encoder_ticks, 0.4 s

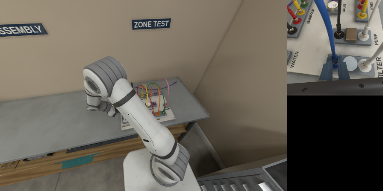R joints -43 37 110 -40 67 151, 460 193 58, 14 -69 -72, -98 -18 -2, 10. Torso joints 461. Base. Head -13 46. Camera 2 132 674, 68 -16 -72, -22 -97 0
1557,2472,3296,1588,2805,3765,10,461,0,0,2048,1901,2571

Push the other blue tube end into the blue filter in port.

1557,2474,3295,1588,2805,3766,24,462,0,0,2048,1902,2571
